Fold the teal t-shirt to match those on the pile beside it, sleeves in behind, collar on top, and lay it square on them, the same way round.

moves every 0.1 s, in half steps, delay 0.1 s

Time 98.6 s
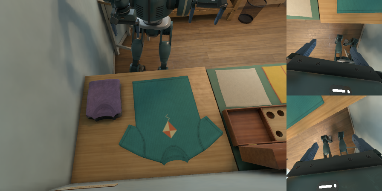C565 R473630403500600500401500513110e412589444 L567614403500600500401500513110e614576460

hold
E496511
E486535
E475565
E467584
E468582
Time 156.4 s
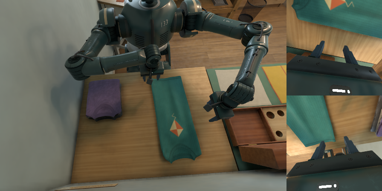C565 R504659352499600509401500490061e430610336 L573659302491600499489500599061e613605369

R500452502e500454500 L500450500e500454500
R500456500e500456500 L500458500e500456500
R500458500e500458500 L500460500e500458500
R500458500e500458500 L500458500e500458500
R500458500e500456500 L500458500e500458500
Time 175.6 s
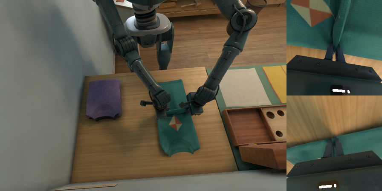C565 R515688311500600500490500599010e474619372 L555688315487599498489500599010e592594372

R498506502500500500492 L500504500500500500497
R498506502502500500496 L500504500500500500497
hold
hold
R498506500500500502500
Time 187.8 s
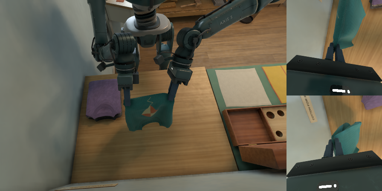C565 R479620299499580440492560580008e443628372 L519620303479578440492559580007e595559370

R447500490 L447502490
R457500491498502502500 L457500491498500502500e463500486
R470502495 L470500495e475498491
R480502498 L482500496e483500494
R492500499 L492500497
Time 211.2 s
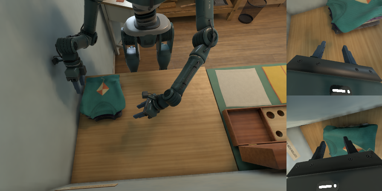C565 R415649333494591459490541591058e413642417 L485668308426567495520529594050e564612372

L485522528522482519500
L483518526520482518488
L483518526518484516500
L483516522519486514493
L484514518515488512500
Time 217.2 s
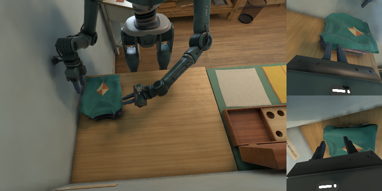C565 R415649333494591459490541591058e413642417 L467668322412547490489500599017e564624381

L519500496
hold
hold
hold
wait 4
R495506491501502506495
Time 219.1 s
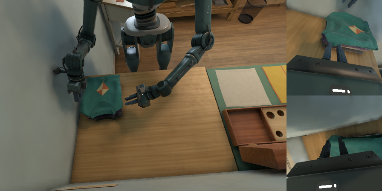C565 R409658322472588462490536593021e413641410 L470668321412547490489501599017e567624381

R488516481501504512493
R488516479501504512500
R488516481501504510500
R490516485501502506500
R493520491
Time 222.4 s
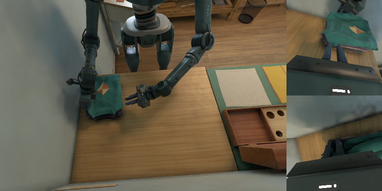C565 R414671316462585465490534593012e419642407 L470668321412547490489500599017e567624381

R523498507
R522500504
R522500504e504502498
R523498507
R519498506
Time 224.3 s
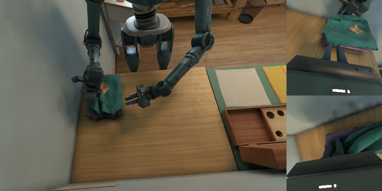C565 R420670318462585465490534593012e421643407 L470668321412547490489501599017e567624381

R480498496
R483498494
R483498494
R482498496
R482498498
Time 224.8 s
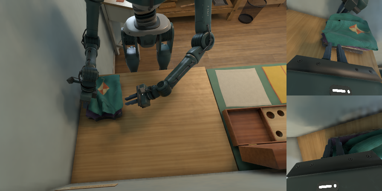C565 R415669316462585465490534593012e419642406 L470668321412547490489500599017e567624381

R482498496
R480498496
R480496496
R480496496
R480494496
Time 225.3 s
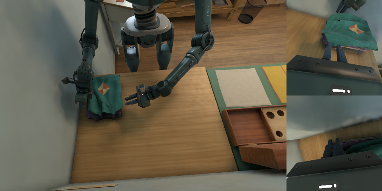C565 R410668315462585465490534593012e417642406 L470668321412547490489501599017e567624381

R480494496e484492498
R480494496500500500507
R488486503498500498500
R497476512498500496509
R502472514498498496500
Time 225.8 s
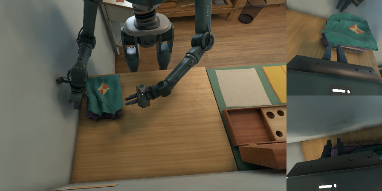C565 R405665315463586464490535593023e414640406 L470668321412547490489500599017e567624381

R502472514496498496506
R502472514
R502472514498498496509
R506472519497498492500
R509470525495496489510
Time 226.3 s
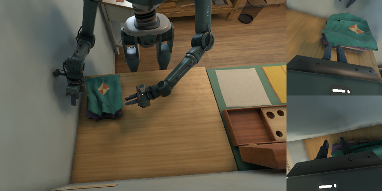C565 R406658320467586461490538592039e412640408 L470668321412547490489500599017e567624381

R511470527495496489500
R511472527495496489510
R511472525495494487500
R509472525497494490500
R506482515499498494500
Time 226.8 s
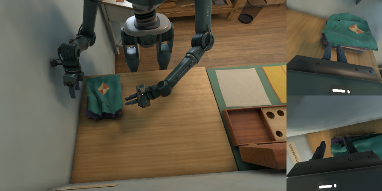C565 R409649327479587456490543590058e411641414 L470668321412547490489500599017e567624381

Re494498503
hold
hold
R517508492504500498491
R536516482508500499481
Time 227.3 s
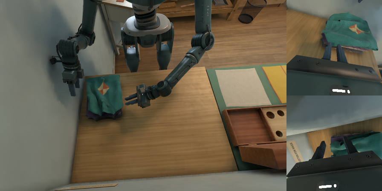C565 R410648328480588456491543590058e410641415 L470668321412547490489501599017e567624381

R543522477508498499500
R543520477508498499483
R543520479510500499500
R541520478510500499490
R543520479508498499500
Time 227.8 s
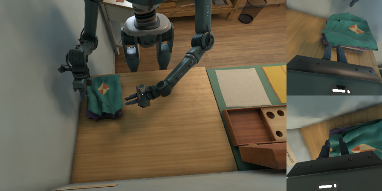C565 R422654322482591464490535593025e416641406 L470668321412547490489501599017e567624381

R539518478508500499500
R530518483506500499500
R517518490504500500496
R511518491
R511518491502500500500
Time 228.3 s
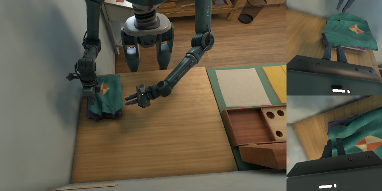C565 R430659317482593469490529595016e422641400 L470668321412547490489501599017e567624381

R511518491
R511516491502500500500
R507510495
R502504498502500498497
R500500500500500498497
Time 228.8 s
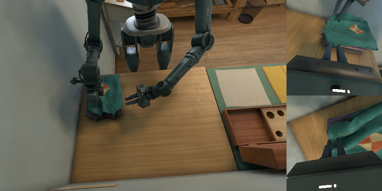C565 R432663315482594471490528596016e424641398 L470668321412547490489501599017e567624381

hold
hold
hold
R498510500
R498518502
R498522502
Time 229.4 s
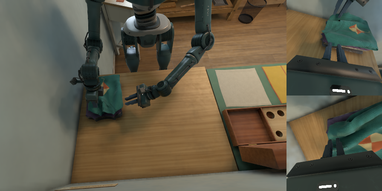C565 R432663315483594471490528596013e424641398 L470668321412547490489501599017e567624381

R498520500
R500520500
R498520502e493500505
R492514501
R484504498
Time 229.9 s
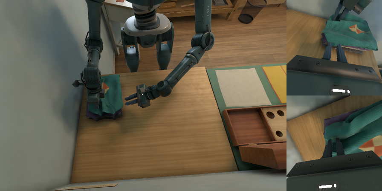C565 R431669316483594471490528596013e424642401 L470668321412547490489500599017e567624381

R482500496
R482500496
R482500498
R482500498
R482502498
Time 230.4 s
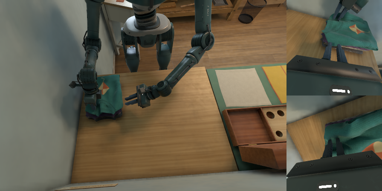C565 R427670315483594471490528596013e422642401 L470668321412547490489501599017e567624381

R482502498
R480500498
R482500498
hold
hold
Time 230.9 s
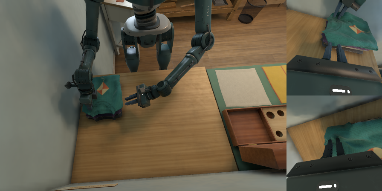C565 R422670314483594471490528596013e420641401 L470668321412547490489501599017e567624381

R500500500
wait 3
R504500500
R510500501
R514500502
R514500502
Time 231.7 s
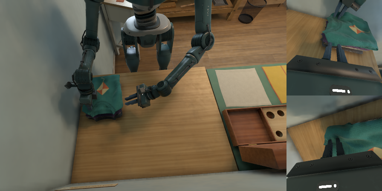C565 R423670315483594471490528596013e420641401 L470668321412547490489501599017e567624381

R512500501
R512500501500500500503
R508492501
R502484502
R498480504498498498500
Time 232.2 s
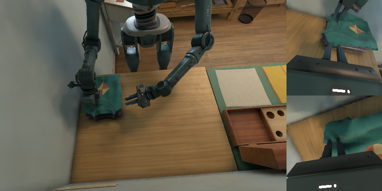C565 R426669315482594471490528596016e421642401 L470668321412547490489500599017e567624381

R498480504498498498504
R498482504
R496480504498500498510
R488472515494500495500
R481466528493498495510
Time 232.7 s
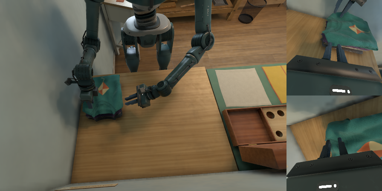C565 R425664316484594469490529595029e420641401 L470668321412547490489500599017e567624381

R478464532491498495500e472500533
R478464532491498493510
R476462532491498493500
R478462532491498495510
R478464534491498495500
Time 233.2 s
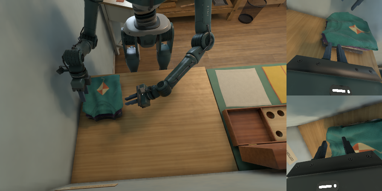C565 R419654324490592461490538592049e414641410 L470668321412547490489500599017e567624381

R478466532493498495500
R486480519496498496500
hold
R500500498500500500500
hold
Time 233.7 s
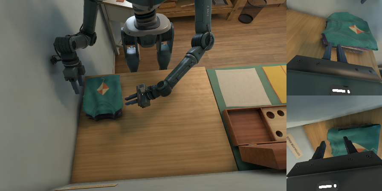C565 R415647331495589456490544589058e412641416 L470668321412547490489501599017e567624381

hold
hold
R504498498498500500500 L504496500500500500504
R506492497496500498505 L512490503500500498511
R511486495494500497500 L521484506
R517480492492498497504 L529478507502498498511e545484497
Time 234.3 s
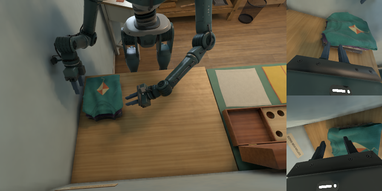C565 R416646330495589454491545589063e412642415 L472667322413548490489501599028e569624381

R521476490488498497500 L537472510502496496500
R523472489487498494505 L545466511501496494515
R526468487487496494500 L549464514501498494500
R528466487487496494505 L551462514500498496516
R530466485485498494500 L553462514503496494500
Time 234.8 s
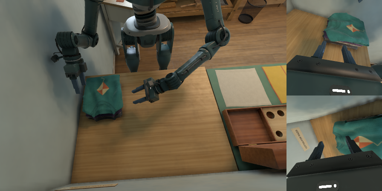C565 R421639327499584445491555583072e415642414 L483658324415551488486500599052e584618381

R528466487485498494504 L553460514503496494514
R526468487485496494500 L547462513500496496500
R523470489487496494503 L543466511500496496509
R521472490489498495500 L539472508500498496500
R519478492490500497500 L533476508500498496503e531474508
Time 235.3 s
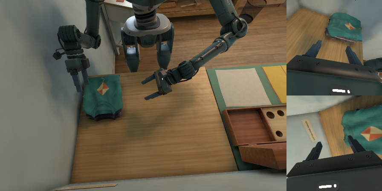C565 R429630324506575434492566574084e419643411 L496648328418555485482500598082e599611384

R513484493492500497500 L523482507
R507490495 L514488504
R504496496498498500500
L502498500
hold
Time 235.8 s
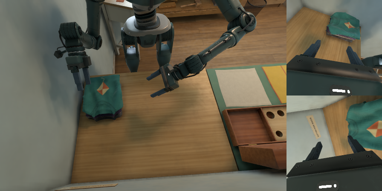C565 R432626322508571430493571570084e421644409 L502644329419557484481500598085e604607386

hold
hold
hold
hold
hold
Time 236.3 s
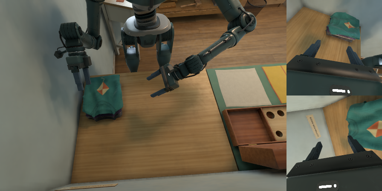C565 R432626322508571430492571570084e420644410 L502644329419557484481500598085e604607386

hold
hold
hold
hold
hold
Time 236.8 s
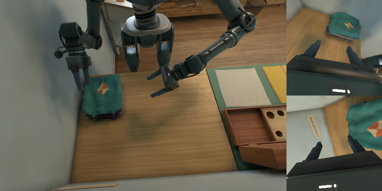C565 R432626322508571430492571570084e420644410 L502644329419557484481500598085e604607386

done
